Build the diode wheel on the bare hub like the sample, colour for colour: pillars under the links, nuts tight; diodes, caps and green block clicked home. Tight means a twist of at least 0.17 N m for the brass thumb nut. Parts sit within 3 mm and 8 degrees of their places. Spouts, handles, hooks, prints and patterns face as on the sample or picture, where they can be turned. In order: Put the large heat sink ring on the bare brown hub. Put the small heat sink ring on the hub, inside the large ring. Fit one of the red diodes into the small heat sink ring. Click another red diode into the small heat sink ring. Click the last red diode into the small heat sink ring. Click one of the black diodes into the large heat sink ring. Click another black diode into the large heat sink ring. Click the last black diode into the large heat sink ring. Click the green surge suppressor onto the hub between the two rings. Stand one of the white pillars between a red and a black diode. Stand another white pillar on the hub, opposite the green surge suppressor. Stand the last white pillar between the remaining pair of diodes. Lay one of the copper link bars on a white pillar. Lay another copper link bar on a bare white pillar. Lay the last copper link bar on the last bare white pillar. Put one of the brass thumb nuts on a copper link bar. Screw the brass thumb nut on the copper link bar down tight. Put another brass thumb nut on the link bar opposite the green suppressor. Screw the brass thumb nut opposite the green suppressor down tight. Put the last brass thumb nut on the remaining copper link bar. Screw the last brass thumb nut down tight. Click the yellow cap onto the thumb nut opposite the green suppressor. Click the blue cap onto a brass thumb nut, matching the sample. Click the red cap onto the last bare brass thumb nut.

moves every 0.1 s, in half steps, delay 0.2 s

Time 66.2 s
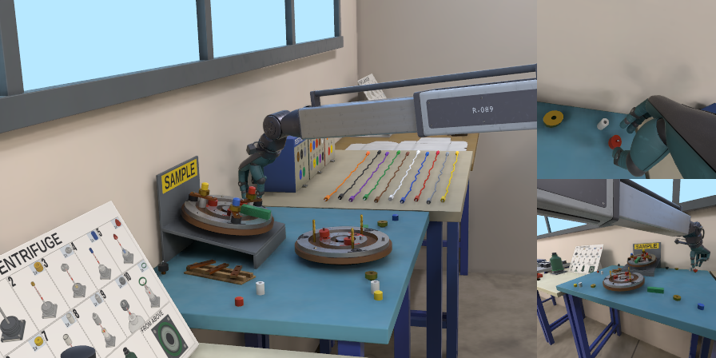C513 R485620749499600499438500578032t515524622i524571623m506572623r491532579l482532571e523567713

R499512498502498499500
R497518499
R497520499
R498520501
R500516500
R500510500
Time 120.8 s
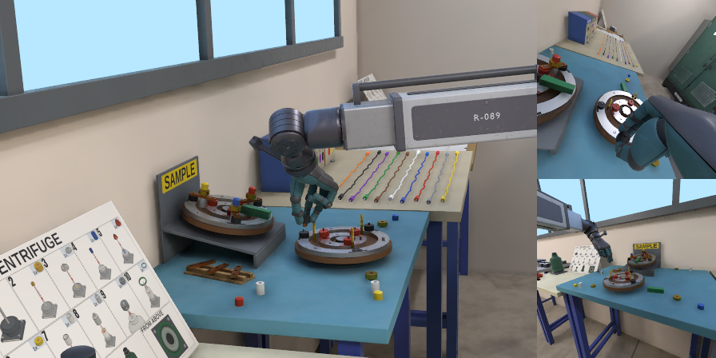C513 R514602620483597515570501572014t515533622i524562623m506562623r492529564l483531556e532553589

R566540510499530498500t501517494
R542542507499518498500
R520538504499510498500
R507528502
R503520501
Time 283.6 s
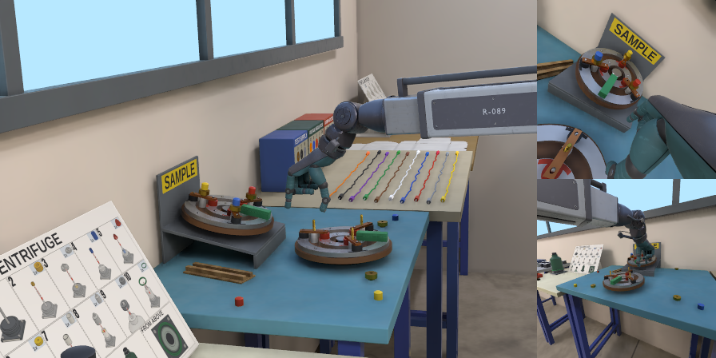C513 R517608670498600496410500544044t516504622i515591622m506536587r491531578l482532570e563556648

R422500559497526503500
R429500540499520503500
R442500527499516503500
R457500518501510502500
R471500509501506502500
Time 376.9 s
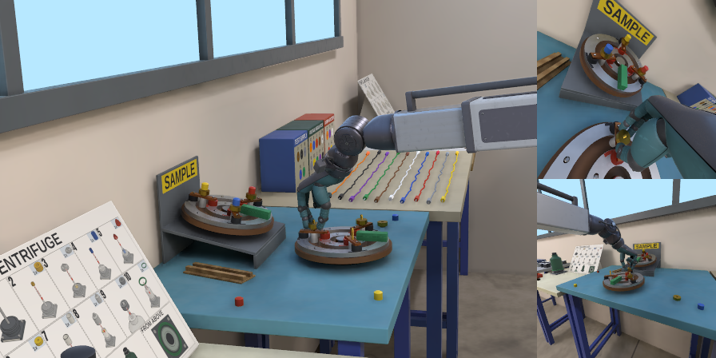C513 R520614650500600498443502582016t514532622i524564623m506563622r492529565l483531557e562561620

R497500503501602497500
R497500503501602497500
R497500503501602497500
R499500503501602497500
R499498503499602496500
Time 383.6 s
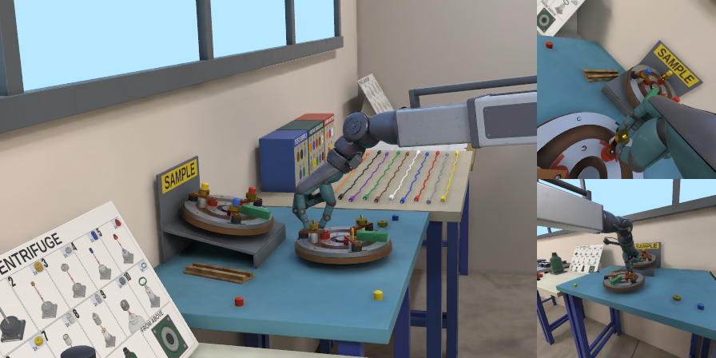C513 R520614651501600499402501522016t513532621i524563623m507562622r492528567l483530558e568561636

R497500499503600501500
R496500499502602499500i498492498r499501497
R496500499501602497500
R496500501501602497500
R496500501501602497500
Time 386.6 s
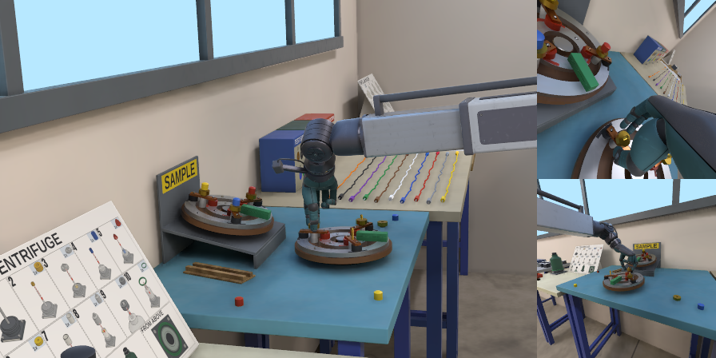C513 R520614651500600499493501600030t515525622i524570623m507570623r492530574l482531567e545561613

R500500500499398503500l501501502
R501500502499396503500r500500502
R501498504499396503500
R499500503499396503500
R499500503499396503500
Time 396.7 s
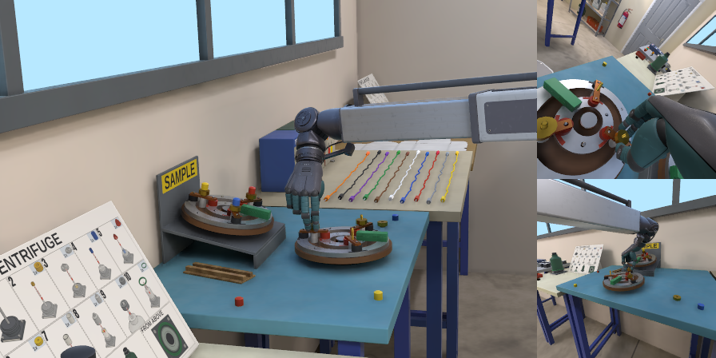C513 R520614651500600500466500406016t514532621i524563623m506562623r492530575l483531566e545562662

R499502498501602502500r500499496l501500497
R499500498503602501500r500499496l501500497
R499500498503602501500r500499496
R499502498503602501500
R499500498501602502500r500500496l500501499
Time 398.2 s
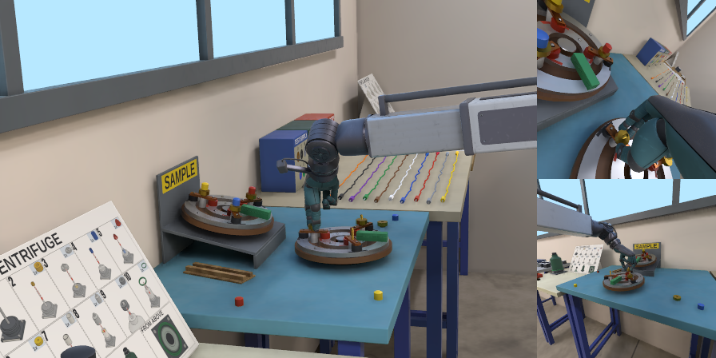C513 R521614650499600499509501600016t513532622i524563623m506562622r492528565l483531557e545561613

R497500503499602496500
R497500503499600498500
R497500503499590498500t506518494i499491498
R497500503499574498500
R499500503499544498500
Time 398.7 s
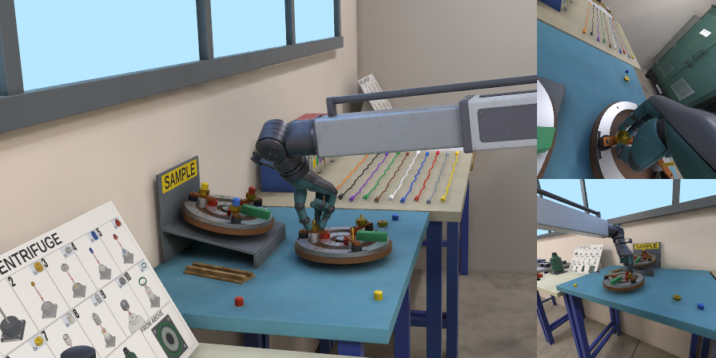C513 R520614650499600500586501551016t513532621i524563623m506562622r492528565l483531557e522562623

R499500504497516499500
hold
hold
R499500503500498500500t505513496i498493499m500494498l501500500
R499500503500496500500t502504499i499498500m500498500r500500499l501500500
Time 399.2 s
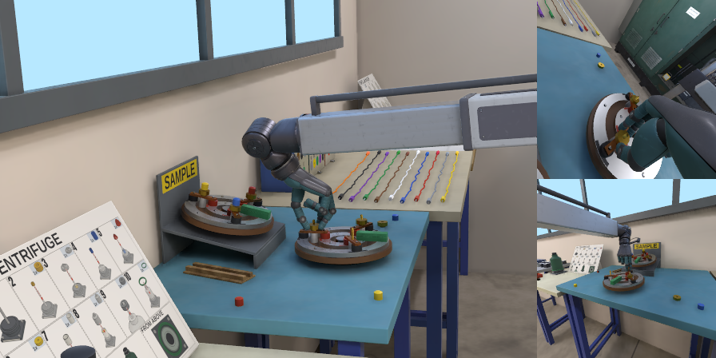C513 R520614650499600500599501517016t513532622i524563623m506562622r492528565l483531557e516562631

R499500503500490500500t500499500i501500500m500501500r500500501l500500501
R499500503500484500500i501501500r500500501l500500501
R499500503499470498500i500501500r500500499
R499500503499452498500t500499500i500501500m500501500r500500499
R501500502500428500500t500497500i500503500m500503500
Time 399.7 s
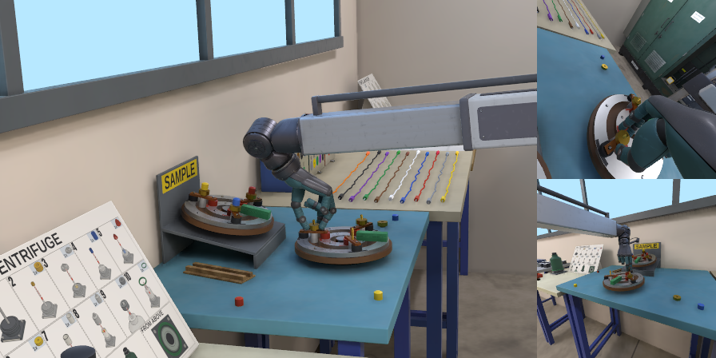C513 R520614650499600500597501524019t513530622i525564623m506564623r492528565l483531557e517562630

R500500500501408502500t501495500i500504500m500505500r500500503l500500502
R499500498501396502500i499503500m500505500r500500505l500500505
R500498500503394501500t502498500m500502500r499502508l499501510
R501498502503396501500t501500500l500501506
R500498500501396502500r499501503
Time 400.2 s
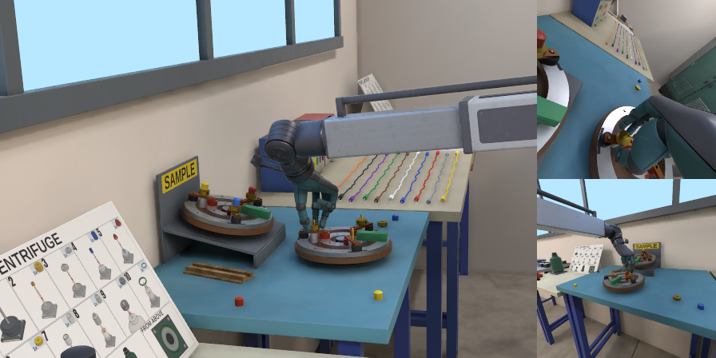C513 R520614651500600499557501582028t514526622i524568623m506569623r493528568l483531559e530562617

R500500500501396502500r500501503l500501502
R500500500501396502500r500501503
R501500502501396502500r500501503l500501502
R501498502499396503500l500500504
R501498502499396503500l500500504
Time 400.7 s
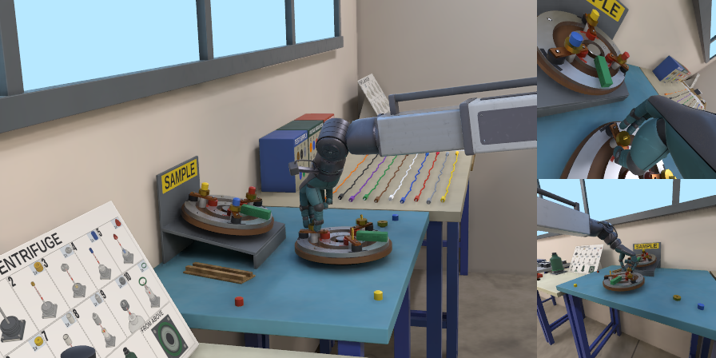C513 R520614650501600499463501593028t515526622i524569623m506569623r492530576l482532566e555561615

R501500502499396503500l500500502
R501502502499396503500l500500501
R499502504499396503500
R497502505498394501500
R497500503498394501500t497497501
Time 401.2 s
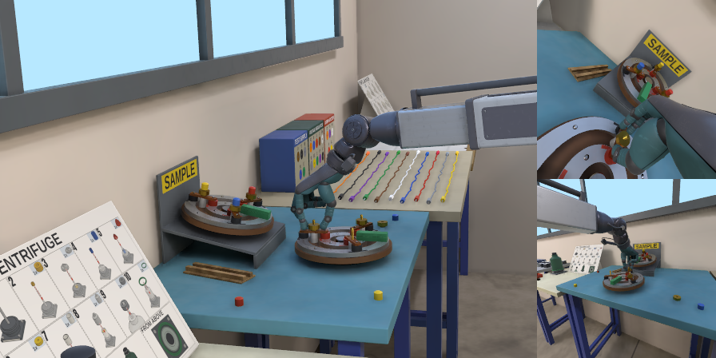C513 R520614650501600500405501530028t518526622i524569623m506569623r492531578l482532570e567561633

R498500501496394501500
R497500499496394499500t500499500m501504501
R498498501497394499500t501500500
R499498503497396499500
R498498501497408499500
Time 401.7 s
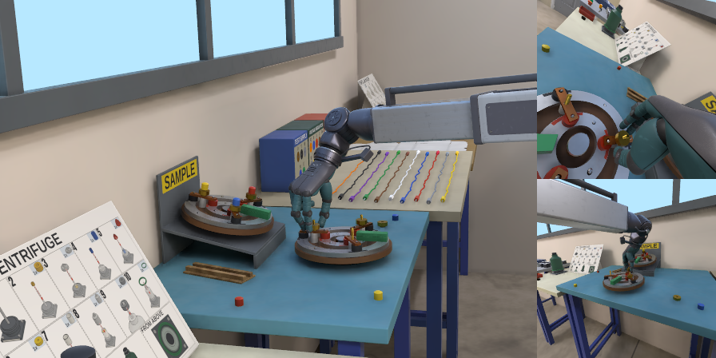C513 R520614650499600501429500430028t514526622i524569623m506569623r492531578l482532570e556562656

R498498501497424497500m500499500
R498498501497454497500
R498498501499484498500
hold
hold
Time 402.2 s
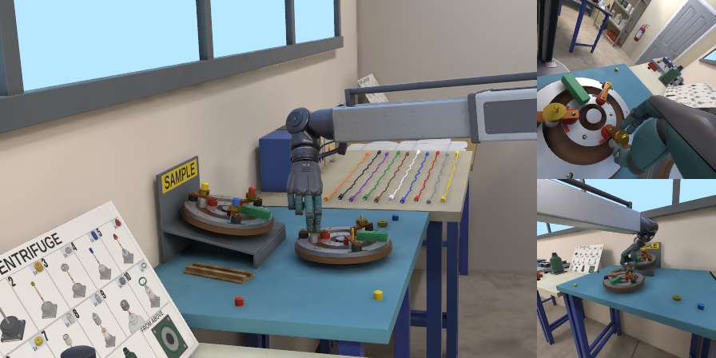C513 R520614651499600500496500400028t515526622i524569623m507569623r492531578l482532570e537562663

Rt500502500i500495500m500498500
R500500500500504500500t500506500i500492499m500495500
R500500500500506500500i500492499
R500500500500508500500t500505500i500496500m500495500
R498500501500514500500t500500499i499500500m500495500
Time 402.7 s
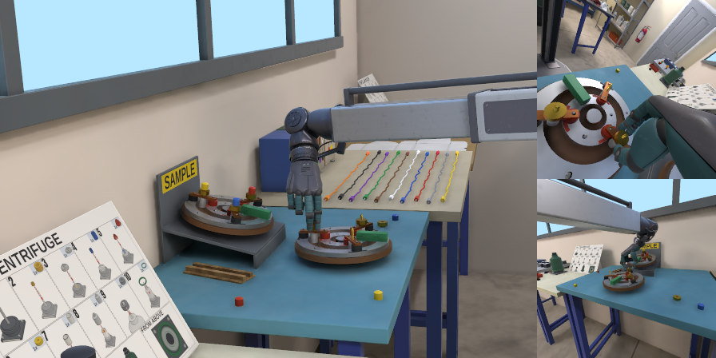C513 R520614651499600500496500400023t515528622i524565623m507567623r492531578l482532570e537562663

R498502501500522500500t500505498i499498499m500498499
R501502502500540500500t501514495i499493498m499495497r500499497l501500498
R501500502500558500500t502519494i499490498m499493497r500499496l501499496
R500500500500580500500m499493497r500499496l502499496
R500500500500598500500t504517494i498489497m500492497r500499496l502499496
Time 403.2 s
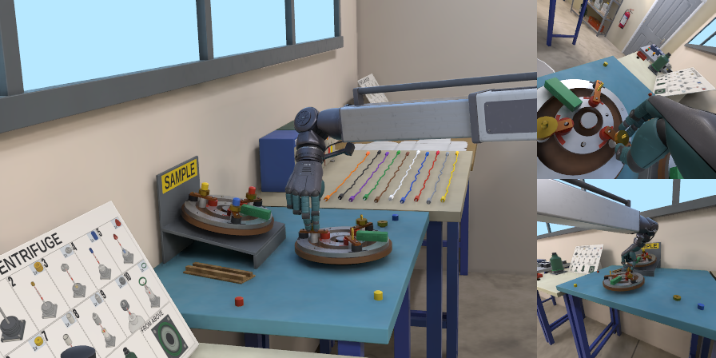C513 R520614651500600500470500405017t514531621i524563623m506563622r492531577l482532568e542562662

R499502498501606502500t504519493i497488497m500492497r500499496l501500496
R498502501501606502500t505522491i497487496m500491496r500499496l501499496
R498500501501606502500t506523490r500499496l501499496
R497502499503606501500r500499496l500500497
R499502498503606501500r500499496
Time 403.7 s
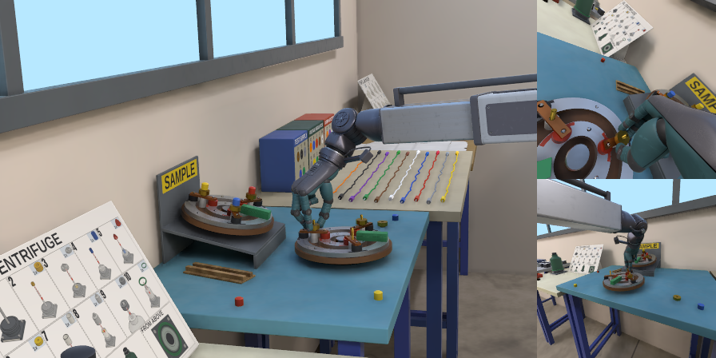C513 R520614651501600499405500467015t514532622i524562623m506561622r492529571l484530562e562562650

R497500499502606499500t505523491r500499496l500501499
R497500499502604499500r500500496l500501498
R497500499502604499500
R497500499502604499500
R496500501502606499500i497486496r500501497
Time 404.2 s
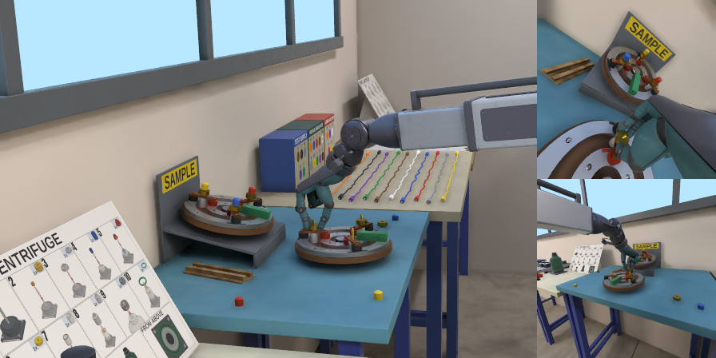C513 R520614651500600498416501554015t514532621i524562623m506562622r492528567l483531558e566561626

R496500501504608499500
R496500501503608497500
R496500501501606497500
R499500503499608498500t509523491
R498500501499608496500
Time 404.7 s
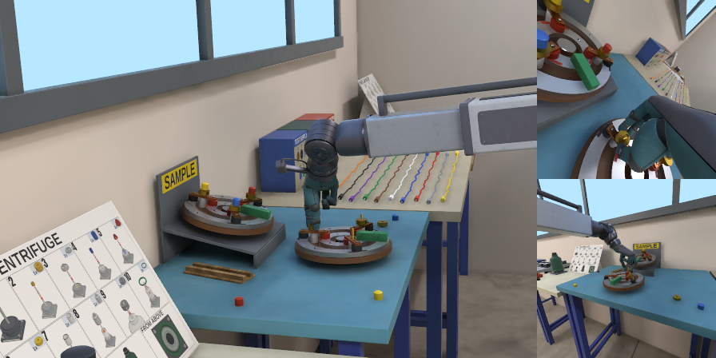C513 R520614650498600499510501599015t512532621i524562623m506562622r492529564l483531556e547562613

R498500501499606496500
R498500501499596496500
R499500503499584496500t513522491m499489496
R497500503499570496500
R496500501497558499500
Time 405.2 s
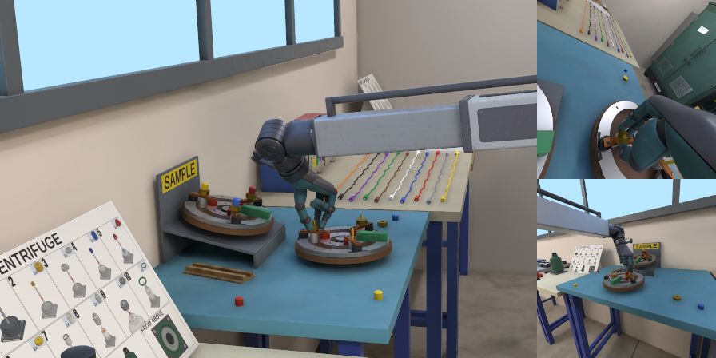C513 R520614650498600500583501556014t509533621i524562623m506563622r492529564l483531556e523562622

R499498503497536499500t516522491
Rt517521491i497485496
hold
hold
R497500503t515518494i497488497m500493497
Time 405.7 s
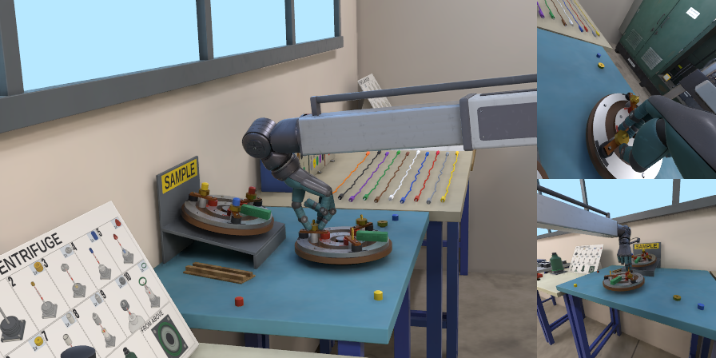C513 R520614650499600500598501518012t508534621i525562623m506561622r492529564l483531556e516562631

R497500503500498500500t506507498i499496499m500498499r500500499
Rt500500499i500501500m500501500r500500499
R497500503499496498500t501500500r499500500
R497500503499492498500t501499500i500501500m500501500r499500500
R499500503500486500500t502499500i500501500r500500499
R499498503498472501500t502498500i500503500m500502500r500500499
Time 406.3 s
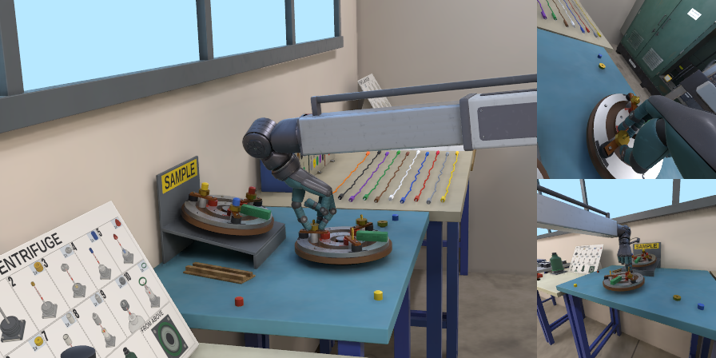C513 R520614650499600500598501519015t506532620i525562623m505562622r492529564l483531556e516562631

R499498503499456498500t504494501i499508500m500506500r500500503l500500502
R498500501500434500500t506493501i499506500m501507500r500499505l500499506
R500500500500416500500t505496501i499503500m501506500r499501509l500500509
R502498499500408500500t503499500m501501500l500500505
R500498500500406500500t502501500m500498500l500500505
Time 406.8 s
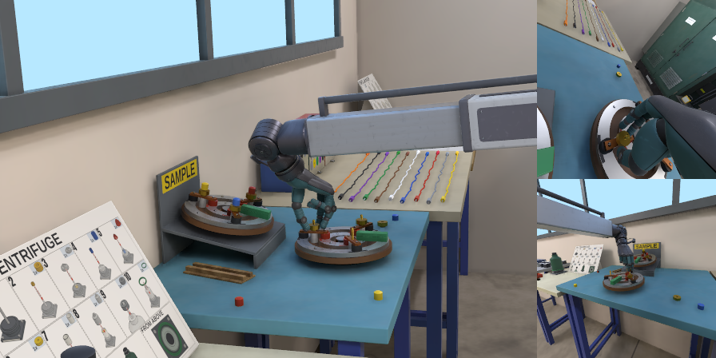C513 R520614651499600499585501552028t511527621i524569623m506569623r492528567l483531559e521562623

R500498500503404501500r500501503l500500504
R500500500503404501500r500501503l500500504
R500498500500406500500
R500498500500408500500r500501502l500501502
R500500500501416502500
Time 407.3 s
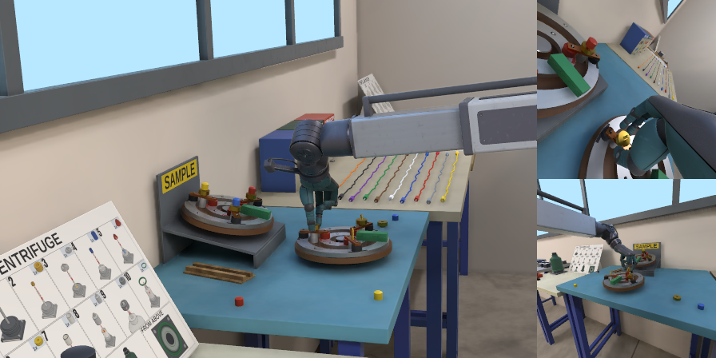C513 R520614651500600499522501597028t514526622i524570623m506569623r491530576l482530567e542562613

R501500502501430502500
R501498502501458502500l500501502
R501500502
hold
hold
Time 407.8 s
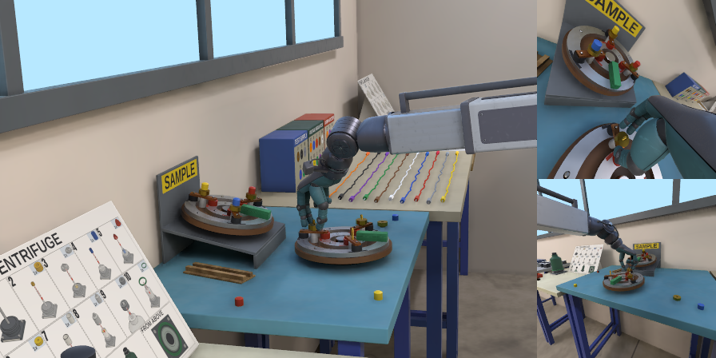C513 R520614651501600500450500587028t514526622i524570623m506569623r491531578l482531569e559561617

R500504500t501501500i500497500m500499500
R500506500498498501500t501504500i500494500m500495500
Ri500494500
R499500503500502500500t500504500i500493499m500495500
Rt500499500i500494499m500495500
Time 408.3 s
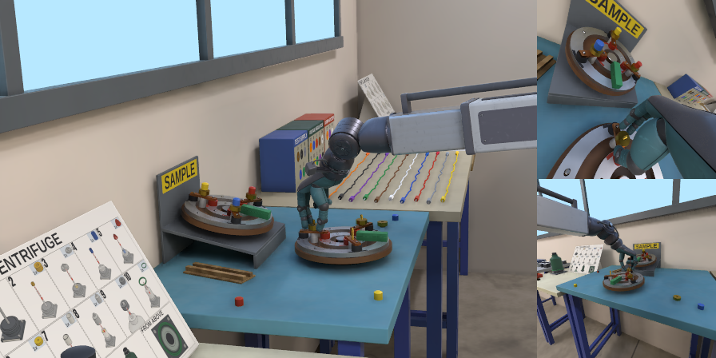C513 R520614651500600500447500585025t515527622i524567623m506567623r491531579l482532570e560562617

R498500501500500500500i500498500m500495500
R500502500t500502500i499501500m500500499
R500502500500502500500t501516496i498495499m500495498r500499497l501500499
R500500500500510500500t503527489i498488496m499489494r500499496l501499497
R498500501500520500500t503529488i498485496m499486494r500499496l502499496
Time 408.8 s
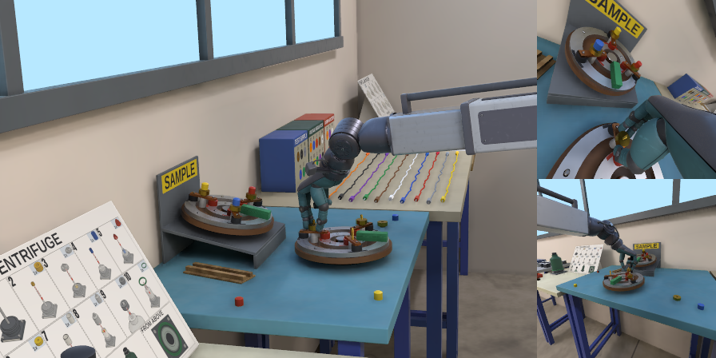C513 R520614651500600500448500585020t515528622i524562623m506563623r491531579l482532570e560562617

R499500503500528500500t502522491i498488497m500488495r500499496l502499496
R501500502499534498500t502522491r500499496l502500496
R500500500499536498500i498491497r500499496l501499496
R501500502500536500500t504522491r500499496l501499496
R501500502500534500500t506525489i498490497m498485493r500499496l500500497
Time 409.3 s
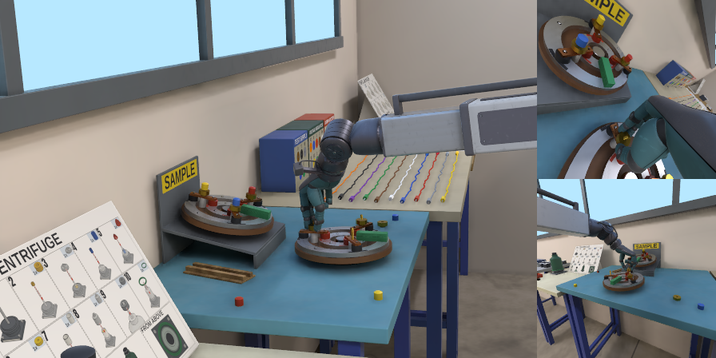C513 R520615651500600499470500595016t513531622i523560622m507563623r492530573l484531564e555562615

R503500501499534498500t508529487i498488496m498483492r500499496l500500498
R503500501499536498500t509531485i498487496m498481491r500499496l500500498
R503500501500538500500t510531485m499481490r500499496l500501498
R503500501500536500500r500500496
R503500501499536498500t512530485m500482491l500501499
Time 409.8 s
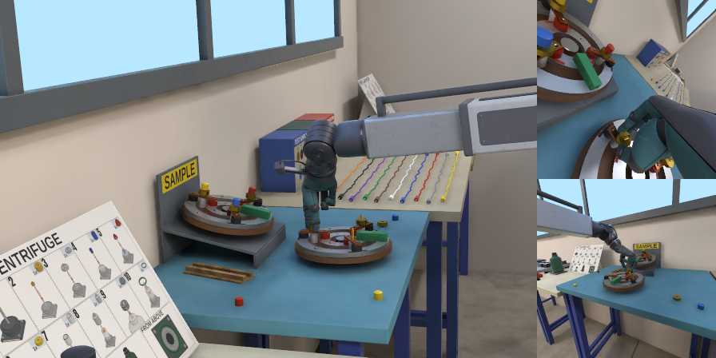C513 R520615651500600500502500600013t510532621i524558622m505562623r492528568l483530559e547562613

R503500501499536498500
R503500501500538500500t515530485m498480490r500500497
R503498501498538501500
R503498501497536499500
R504500501499536498500t516530485i496488496m505484492r500501498l501500500
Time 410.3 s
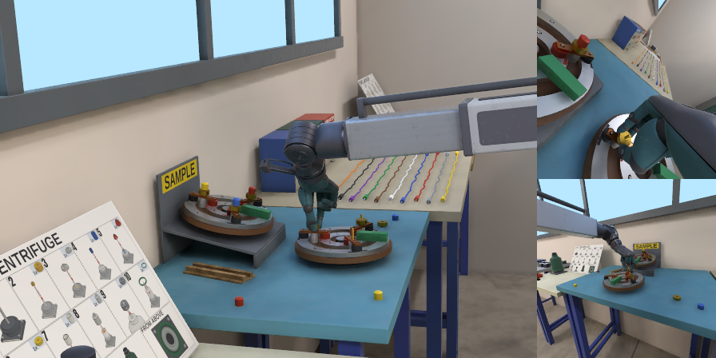C513 R519615651499600500535500594011t508533620i525557622m502562622r492528565l483531557e537562613

R504500501499538498500
R503498501498538501500
R503498501498536501500t517530485i496487495m501481491
R504500501499522498500
Rt519530485m501480490
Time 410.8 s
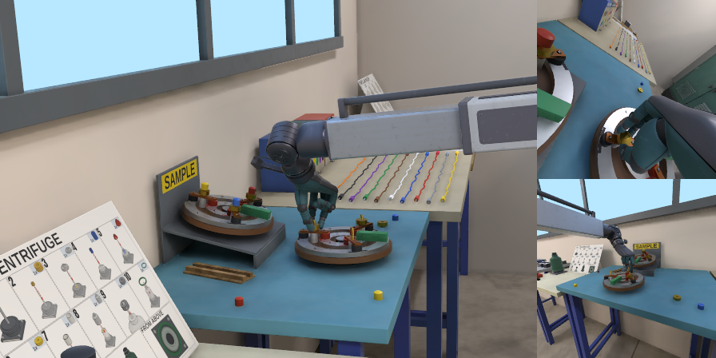C513 R519615651499600500564500577012t508533620i525557622m505563623r492529564l483531556e529562617

R504498501498504501500
hold
Rt519531484i494485495m496479489
Rt515524490i495488496m496483492
R502500499t506508498i498496499m499494498r500500499
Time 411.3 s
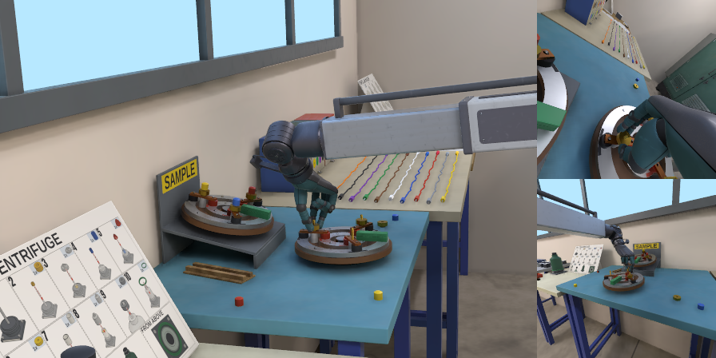C513 R520615651500600500569500573013t509532621i526558622m510564623r492529564l483531556e527562618

Rt499500500i501500500m503500500r500499500
Rt500500499i501501500m502501500r499500500
Rt501500500m501501500r500501500
R500500500t501500500i500500499m501501500r500501500
Rt501498500i500501500m501503500r500500499
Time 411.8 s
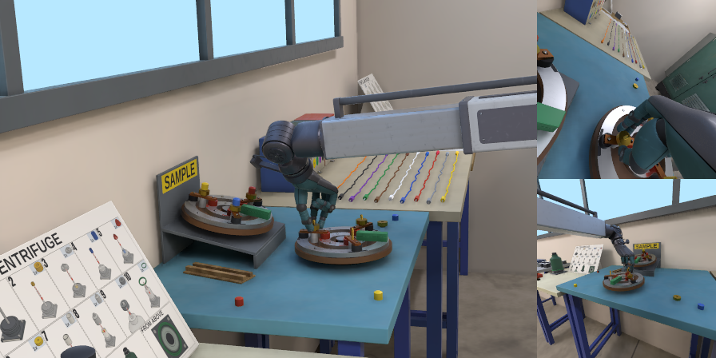C513 R520615651500600500569500572017t508531621i527560622m509565623r492528564l483531556e526562618

Rt503493500i500507500m500507500r500500503l500499503
Rt505491500i498513500m498507499r499501505l499500505
Rt504494501m497504500r499501506l499501510
Rt503498501i498505501r499500503l499501507
Ri498500501r500501503l500501503
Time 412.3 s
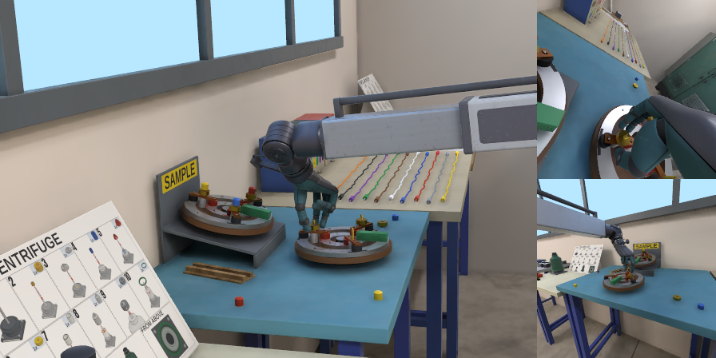C513 R520615651500600499569501572034t512523621i526571622m508572623r492529569l483531560e526562618

Rr500501503l500501502
R501492502r500501503l501501503
R501484502r499501503l500501503
R501472502500498500500r499501503
R504462507500494500500l500501502
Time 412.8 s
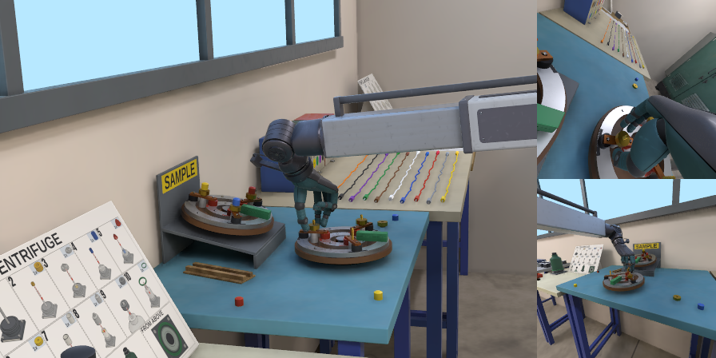C513 R520613651500600499569501572036t514522622i524573623m507573623r492531575l482532567e527562618

R523464526500480500500r500500502
R543472547500462500500
R561484566500446500500
R575494581500434500500l501500502
R581498587502428499500
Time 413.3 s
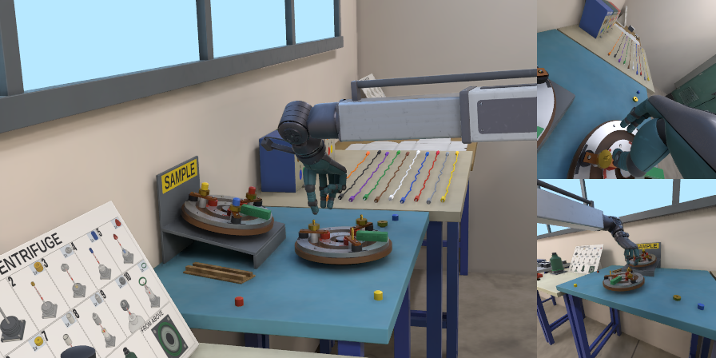C513 R526605658500600499552501585035t514522622i524572623m507573623r491531578l482533569e535554621

R581502587503428501500l500500501
R581506587501428502500
R579510588501430502500
R578518586503430501500
R577526582503432501500
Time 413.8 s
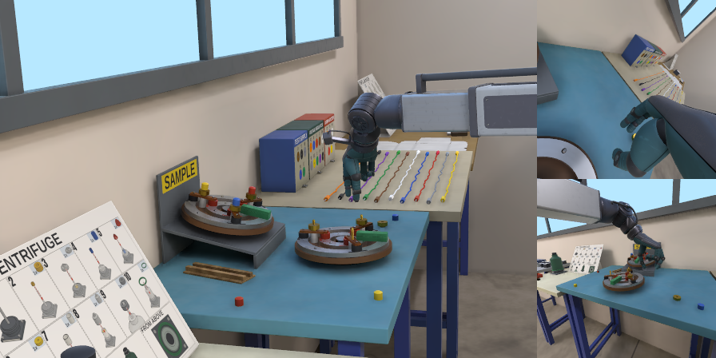C513 R548605682500600498488502599035t514522622i524572623m507573623r491531579l482533570e570554637

R563534570503444501500
R546542552501460502500
R527544531500474500500
R514540517502486499500
R504530507
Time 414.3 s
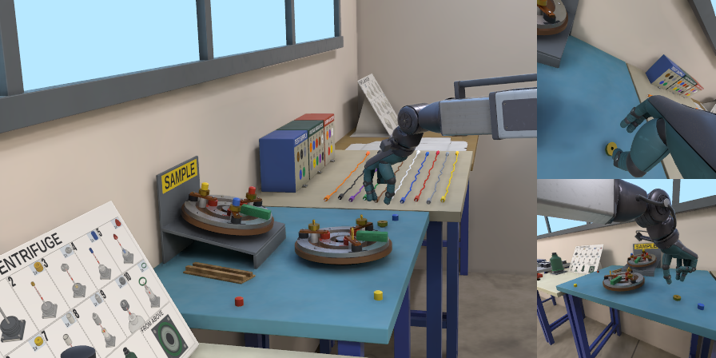C513 R564614700499600499441500581035t514522622i524572623m507573623r491531579l482533570e597560658

R501520502
R498512501
R498506501
hold
hold
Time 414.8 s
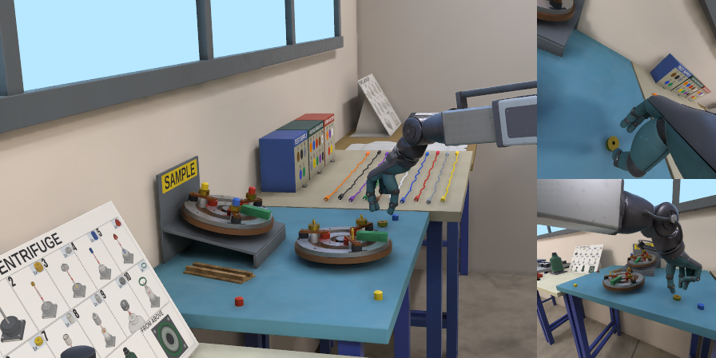C513 R566620701500600500438500578035t514522622i524572623m507573623r491531579l482533570e600566661

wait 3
R499508498
R499518498498498501500
R497526499
R497528499
R499528498
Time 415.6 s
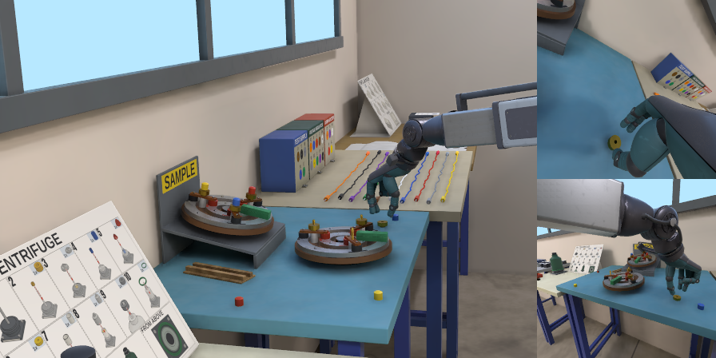C513 R566622701499600500437500578035t514522622i524572623m507573623r491531579l482533570e600568661

R500522500
R498514501
R497508499
R497504499
hold
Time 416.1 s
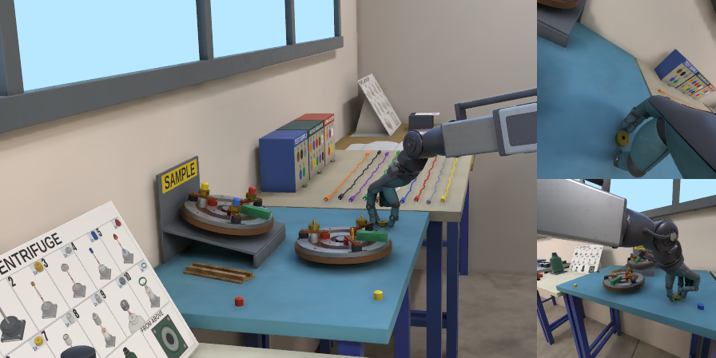C513 R566628701499600499437500578035t514522622i524572623m507573623r491531579l482533570e600573662

Rt501500500
Rm499500500
Rt501502500i500496500m499497500
Rt500505500i500492500m500494500
Ri500492500
Rt500505500i500492499m500494500
Rt500504500i500493499m500494500
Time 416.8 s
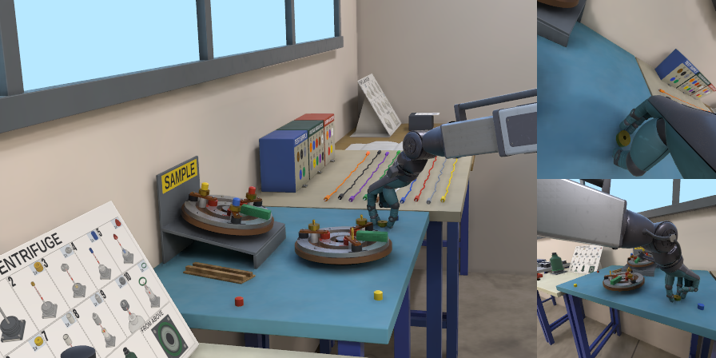C513 R566629701499600499437500578028t515525622i524567623m506569623r491531579l482533570e600574662

Rt500504500m500494500
Rt500505500i500499500m500494500
Rt500502499m500499499
Rt501509497i499497499m500496498r500499498l501499499
Rt502515494i499493498m499493496r500499496l501499497
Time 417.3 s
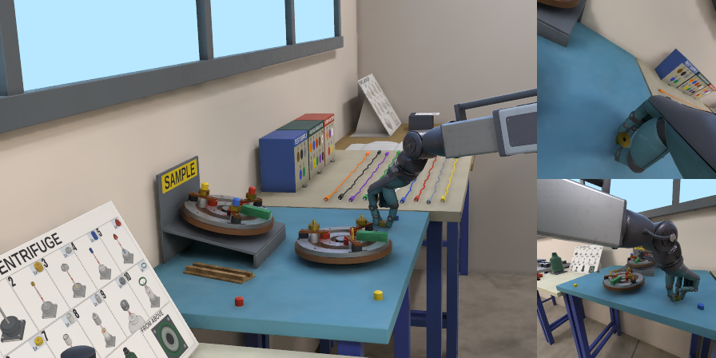C513 R566628701499600499437500578019t515528623i524560622m506562624r491531579l482533570e600573662

Rt502519494i498491498m499490496r500499496l502499496
Rr500499496l502499496
R500498500t501517494r500499496l502500496
R500496500r500499496l501499496
R498490501i499492498r500499496l501499496
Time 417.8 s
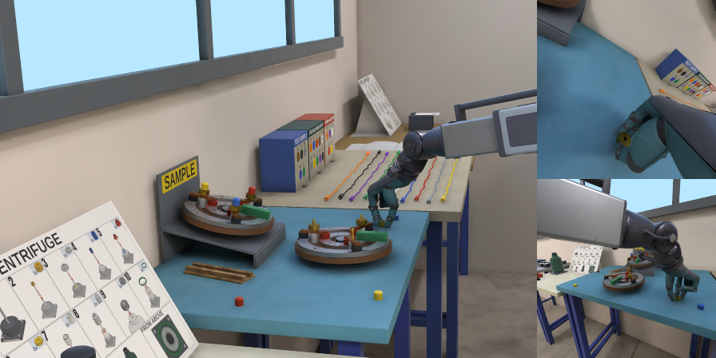C513 R566629701499600499437500578016t515530622i523560622m506562623r491530575l483531565e600574662

R498480501r500499496l500499496
R497470497499496498500r500499496
R494458489500488500500r500499496l500500498
R489450480500480500500r500500496l500501498
R485450467500468500500
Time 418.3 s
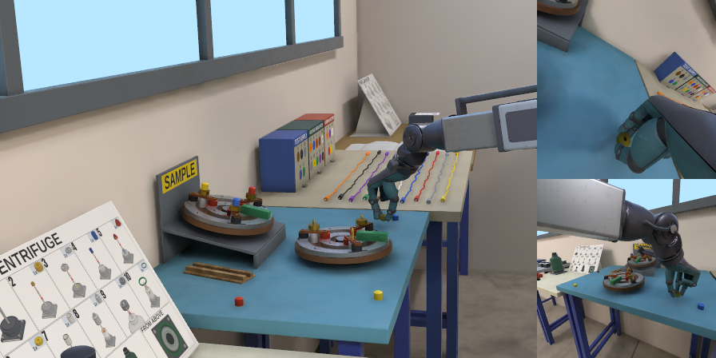C513 R565623700500600499435501576015t515530622i523559622m506562623r492528569l483530559e600570661

R481452454500454500500r500500496
R477458442500442500500
R473466435498436501500
R472474433498432501500
R471480431498430501500
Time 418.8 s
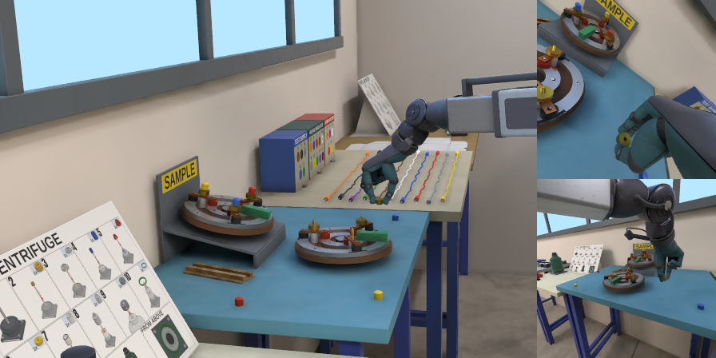C513 R562611690500600500413500550015t515530622i523559622m506562623r492528565l483531557e601559659

R471486431498430501500
R471488430498430501500
R471490430498428501500
R471492430498428501500
R471496430497428499500
